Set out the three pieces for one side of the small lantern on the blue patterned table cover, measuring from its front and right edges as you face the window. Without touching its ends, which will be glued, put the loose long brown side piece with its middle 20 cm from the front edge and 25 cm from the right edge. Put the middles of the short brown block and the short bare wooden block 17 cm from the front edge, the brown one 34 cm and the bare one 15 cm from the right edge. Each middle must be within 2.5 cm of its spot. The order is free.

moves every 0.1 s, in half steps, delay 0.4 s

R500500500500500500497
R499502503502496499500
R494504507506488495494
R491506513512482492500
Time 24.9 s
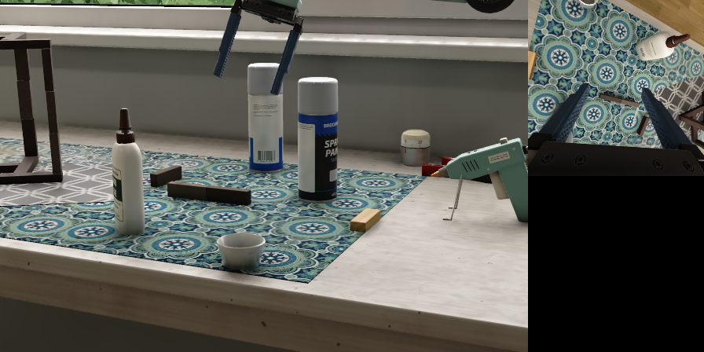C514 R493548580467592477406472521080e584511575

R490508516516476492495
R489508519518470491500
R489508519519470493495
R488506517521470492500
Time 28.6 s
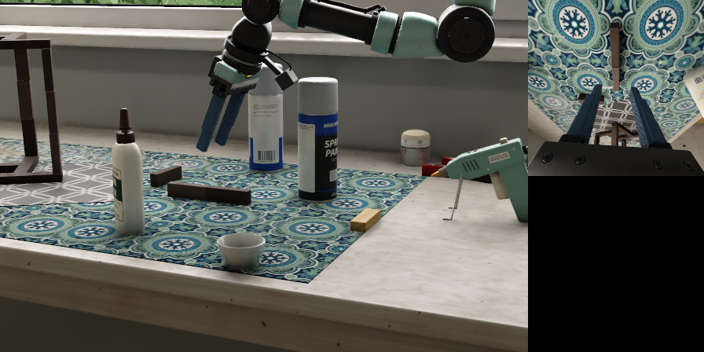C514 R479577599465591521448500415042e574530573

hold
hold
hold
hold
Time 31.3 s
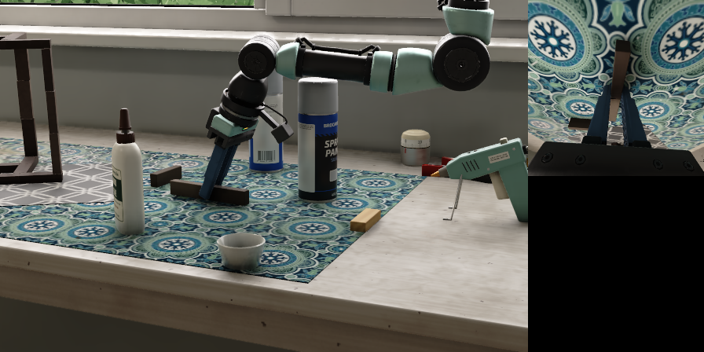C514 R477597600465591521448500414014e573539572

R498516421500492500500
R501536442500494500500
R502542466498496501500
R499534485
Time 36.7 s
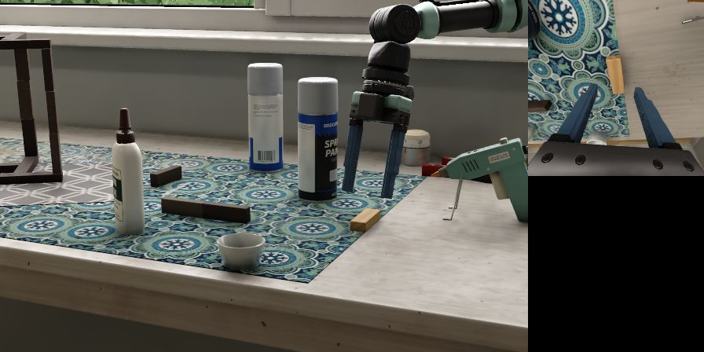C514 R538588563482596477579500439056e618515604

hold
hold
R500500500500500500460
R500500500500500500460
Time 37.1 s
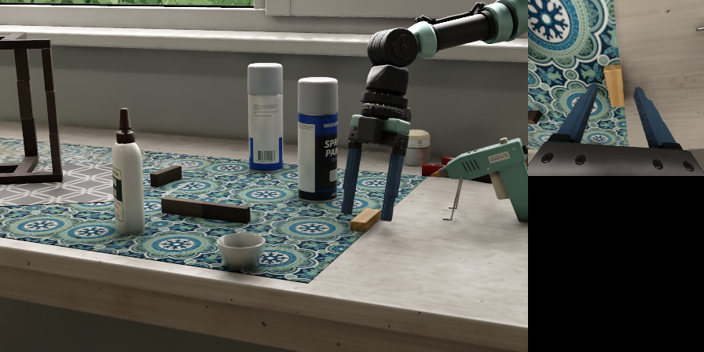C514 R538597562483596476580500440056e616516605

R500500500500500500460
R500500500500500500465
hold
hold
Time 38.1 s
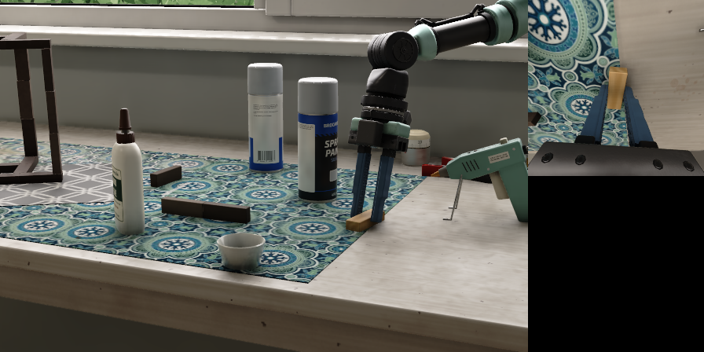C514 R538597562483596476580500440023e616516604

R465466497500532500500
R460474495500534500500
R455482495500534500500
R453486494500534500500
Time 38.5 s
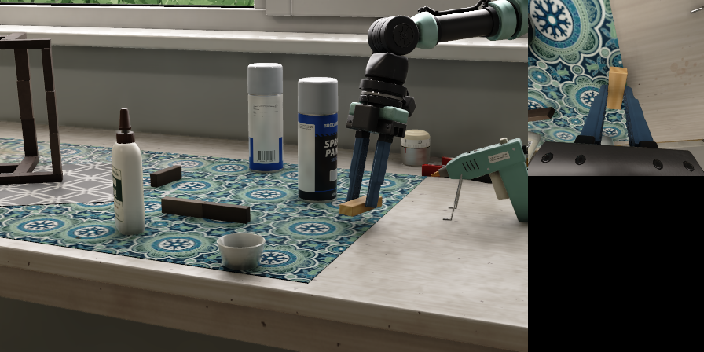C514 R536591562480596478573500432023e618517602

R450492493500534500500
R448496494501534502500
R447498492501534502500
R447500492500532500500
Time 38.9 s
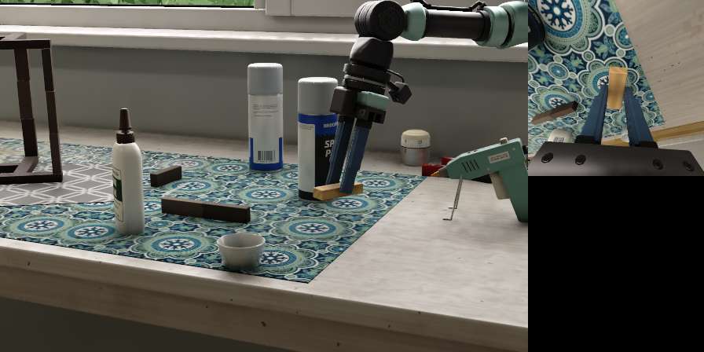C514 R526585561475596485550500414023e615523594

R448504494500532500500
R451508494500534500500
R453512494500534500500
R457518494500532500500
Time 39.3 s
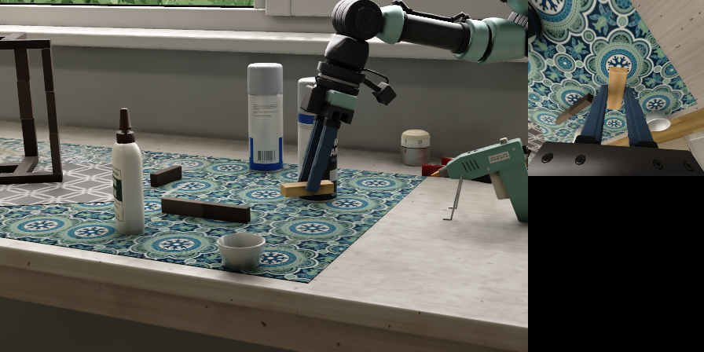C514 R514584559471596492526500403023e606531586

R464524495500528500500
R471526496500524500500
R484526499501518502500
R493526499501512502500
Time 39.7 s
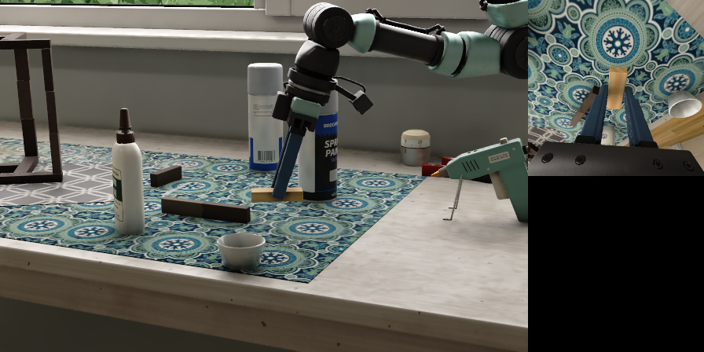C514 R504586558471596499503500400023e595536579

R497516499
hold
hold
R501512502
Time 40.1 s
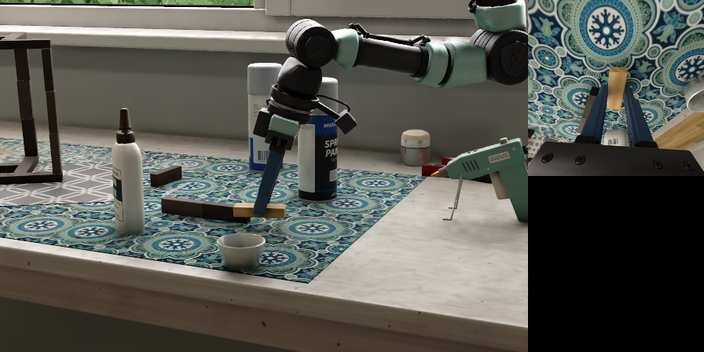C514 R498592558471596505483500401023e589538575

R503522501499500498500
R502518499
R499510498
hold
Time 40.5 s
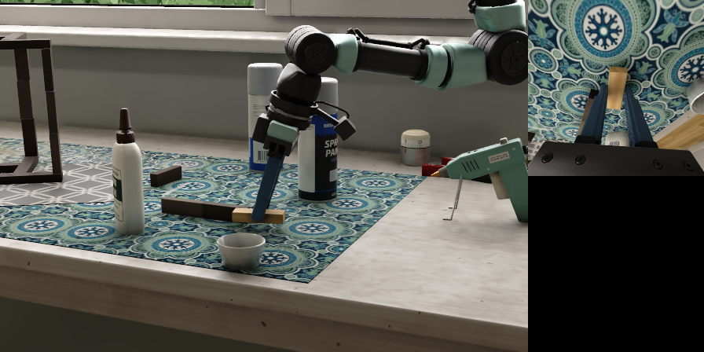C514 R498594557471595505482500402023e588538575

R500502500500500500517
hold
hold
hold
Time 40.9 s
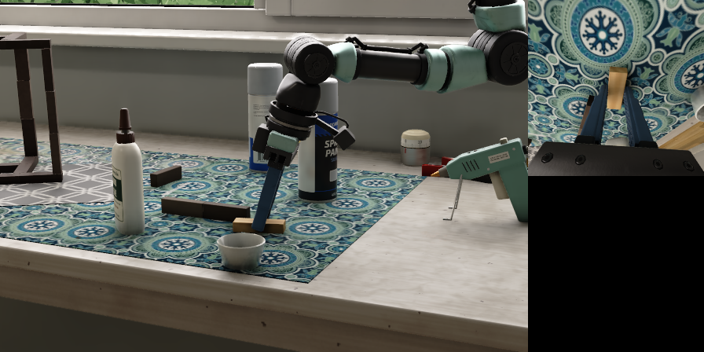C514 R498597557471596505482500402023e588538575

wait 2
R498476501500496500500
R495448504501492502500
R485426511499486503500
R474416519498480501503
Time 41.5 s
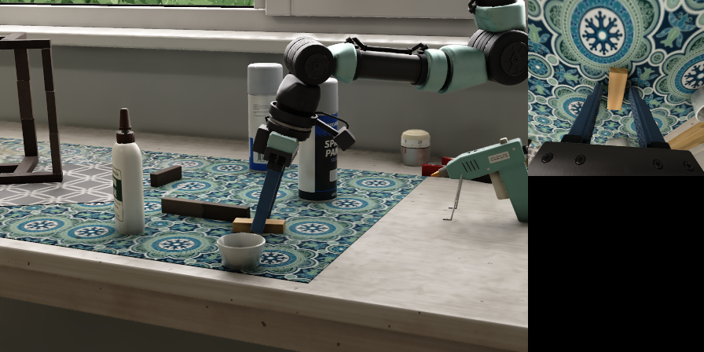C514 R498597557472596505482500402040e588538575

R455428535501476502500
R438450551501476502500
R428474563501476502500
R425492571501476502504
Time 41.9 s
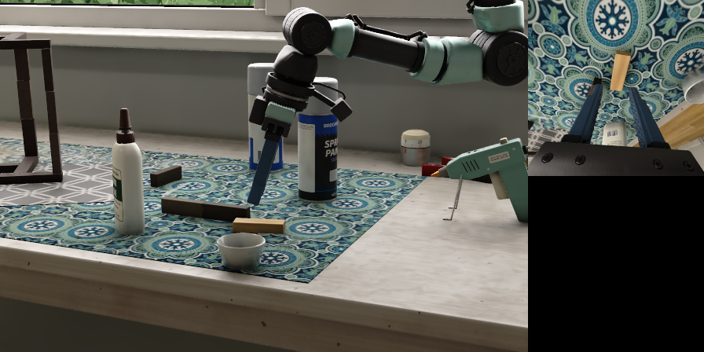C514 R496587559470595503488500401040e588538575

R432500581501478502500
R440500588499478503500
R453500593499476503500
R465500599502476504504
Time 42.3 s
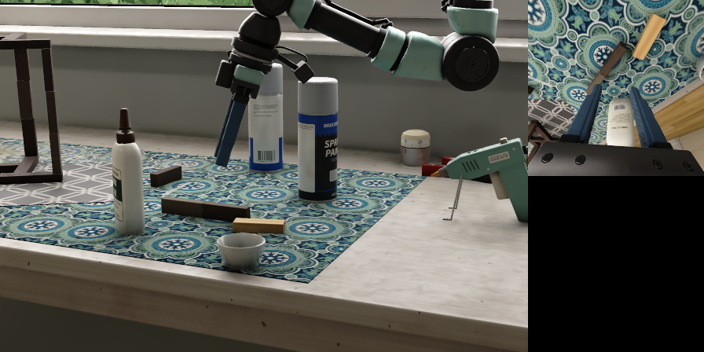C514 R481575571469595497509500400047e575539571

R472504600502476504500e435480513
R475508602502476504500e432476519
R474516599501476502500
R470524596501478502500
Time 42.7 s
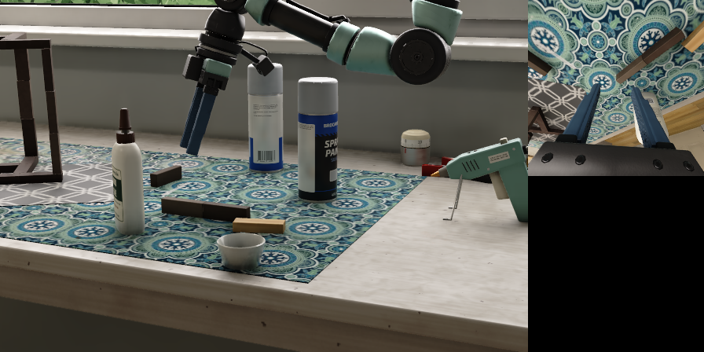C514 R469575591469595490527499404051e558537570

R470530585501480502500
R471532569501482502500
R477526551501486502500
R484518532501492502500
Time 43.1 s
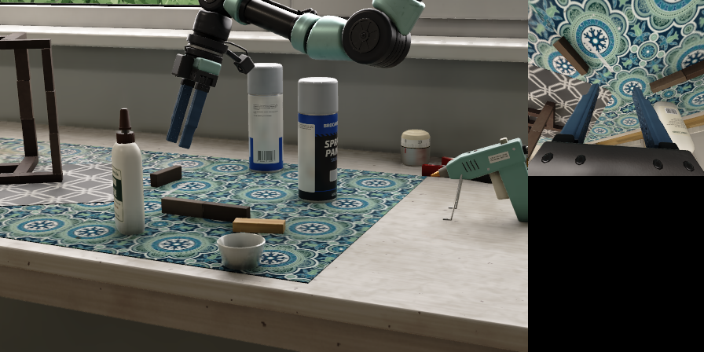C514 R463578613470594484544499410051e542531575

R492510517503496501500
R498504505
hold
hold
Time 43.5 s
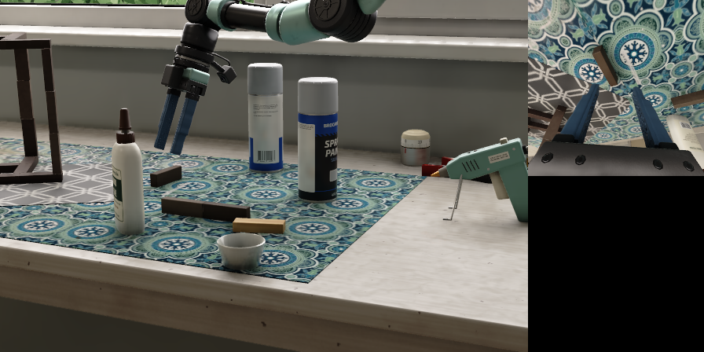C514 R457584627471593479555499416051e531522587

R496518500
R491534500
R491542500500502500500
R494542501
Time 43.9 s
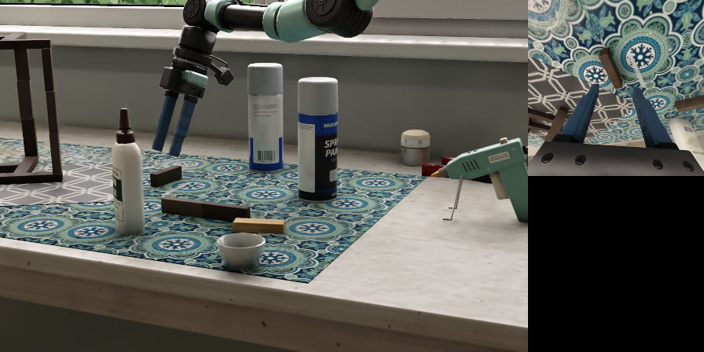C514 R457585629471593480556500417051e530520589

R496536500
R497526499
R500514500
hold
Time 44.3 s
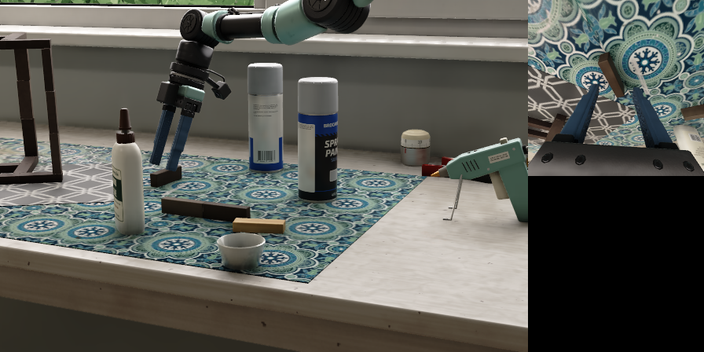C514 R455593628471594480555499417051e529519591

R500500500
R500500500500500500460
R500500500500500500460
R500500500500500500460
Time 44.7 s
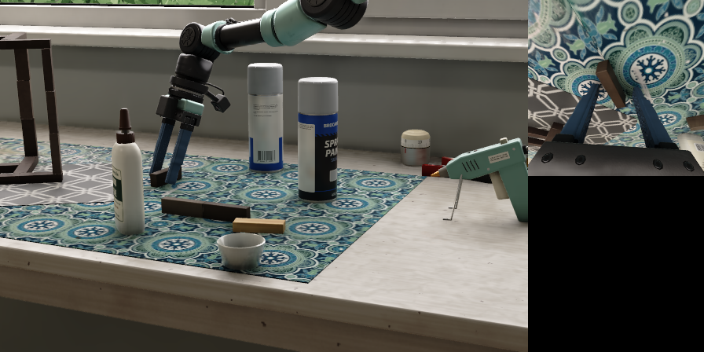C514 R455597628471593480555500416051e528517593

R500500500500500500464
hold
R500500500
hold
hold
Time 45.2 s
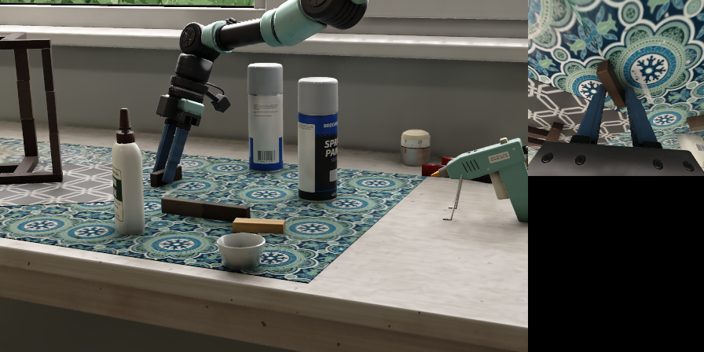C514 R455597628470593480555500416022e528517593

R499478494500496500500
R499458485500490500500
R499450461500482500500
R496450436500474500500
R494464417500472500500
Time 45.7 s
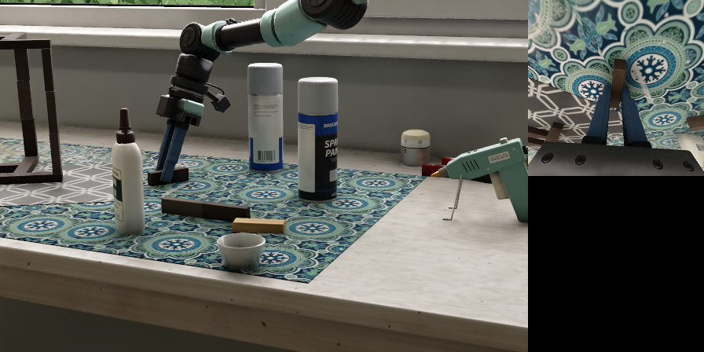C514 R455597628470593480555500416014e528517593

R492480404498474501500
R494490399497474499500
R494498399499476498500
R492506400500476500500
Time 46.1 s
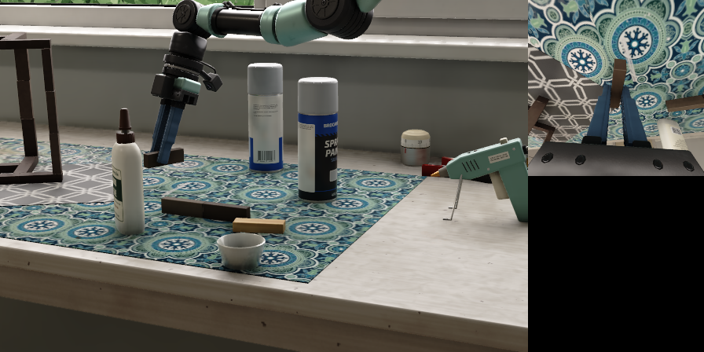C514 R454586618473594477567501426014e529521587

R494514403500476500500e503506465
R496524418500478500500e500502471
R497532437498480501500e499500483
R497536461498486501500
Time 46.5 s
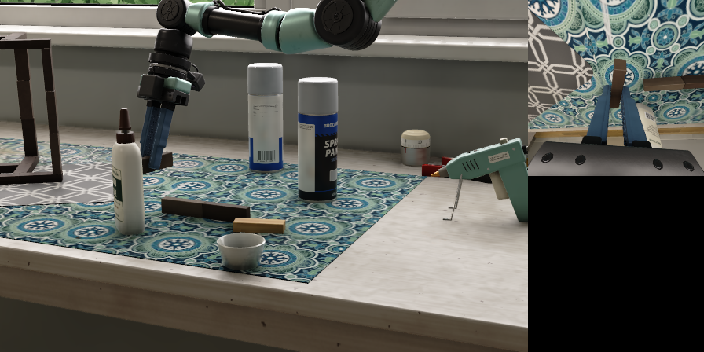C514 R453584595479594472580500441014e532525578

R498532481500492500500
R499518494500496500500
hold
hold
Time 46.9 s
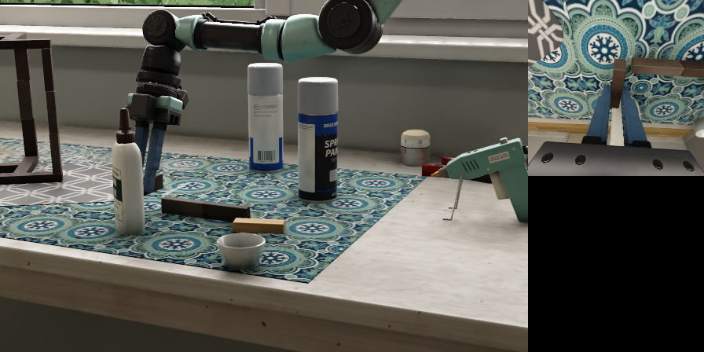C514 R452590579484593468589500455014e532526572

R501512502
R500522500
R498518501
R501512502
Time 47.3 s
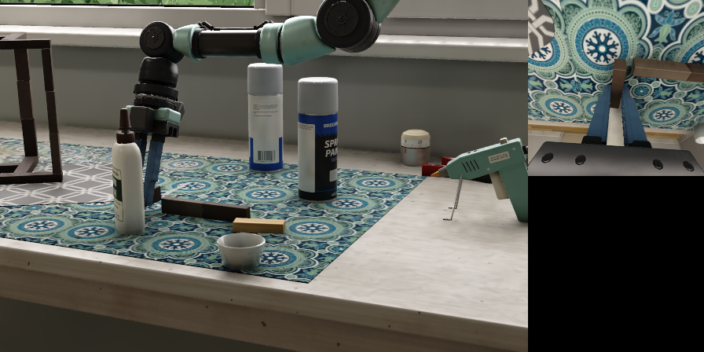C514 R451593577485593468590500457014e532525572

hold
R500502500500500500515
hold
hold
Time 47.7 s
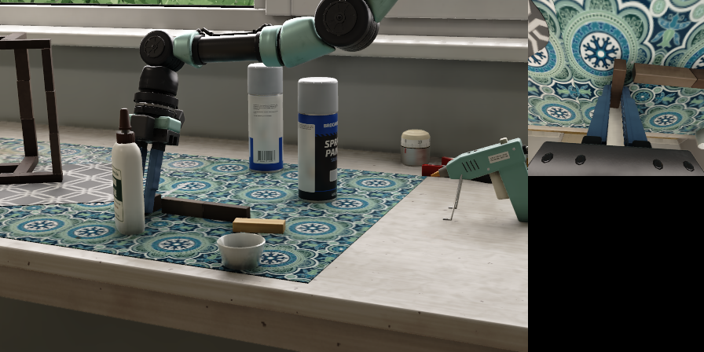C514 R451597577485593468590500457014e531525572

hold
hold
hold
R500478500
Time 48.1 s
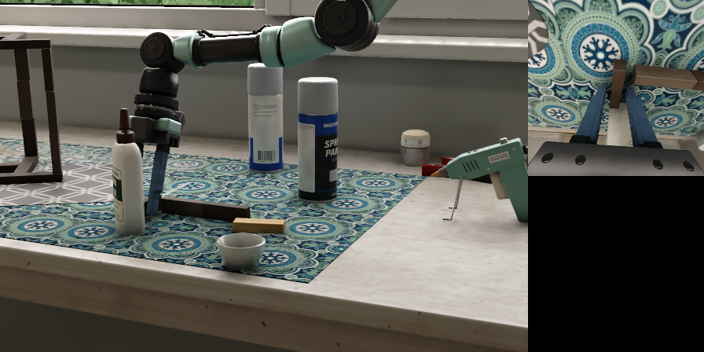C514 R452598577485594468590500457029e531525573

R501454502500500500513
R505434506
R508422512500500500528
R508428516
R509440520500498500518
R509452520
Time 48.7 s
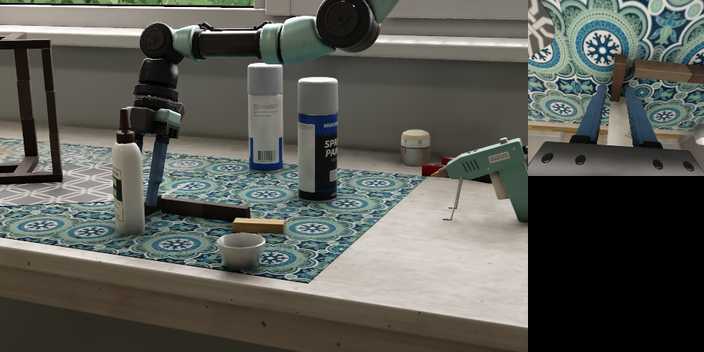C514 R451592578485593468590500457032e532525572

R508462516500500500506
R505474511
R503482507
hold
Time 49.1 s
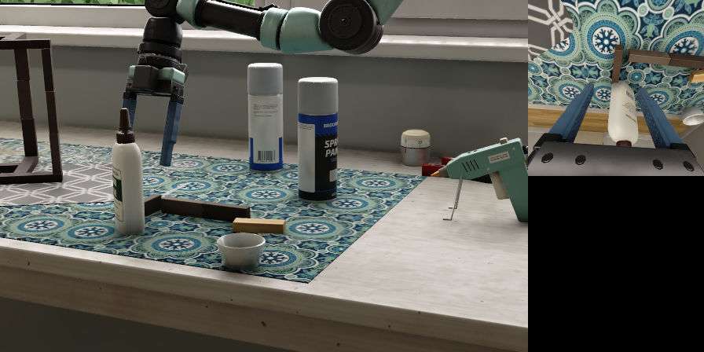C514 R453577581484593468590501457074e533526572

R499498503
hold
R500500500
hold
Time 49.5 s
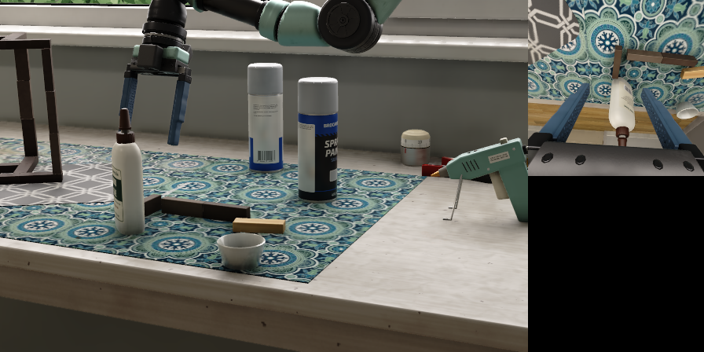C514 R455570584484593468590501457080e532525573

hold
hold
hold
hold
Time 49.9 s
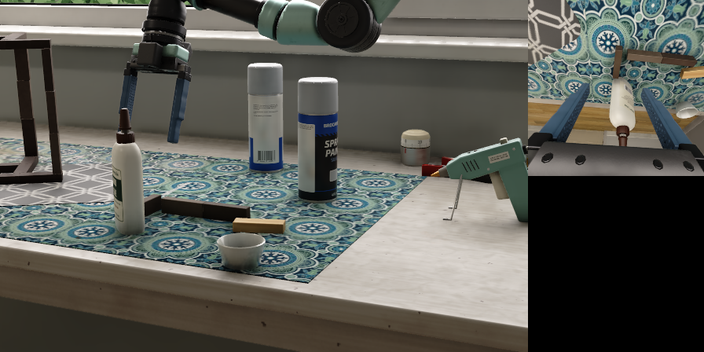C514 R455570584484593468590501457080e532525573

hold
hold
hold
hold
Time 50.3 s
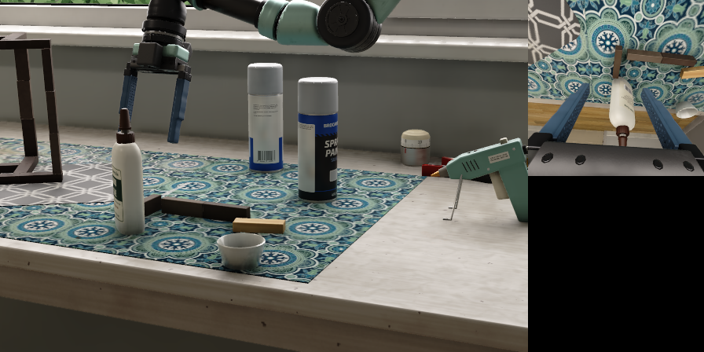C514 R455570584484593468590501457080e532525573

hold
hold
hold
hold
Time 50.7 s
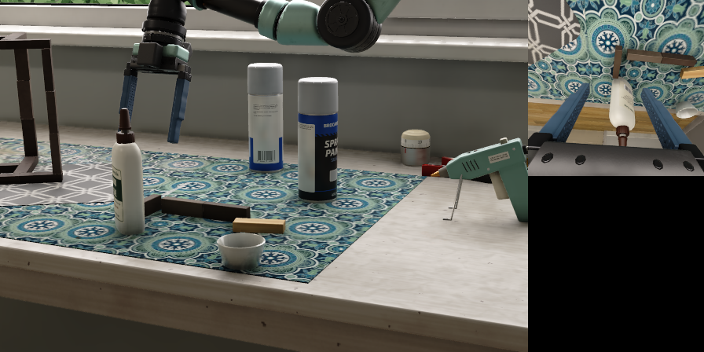C514 R455570584484593468590501457080e532525573

done
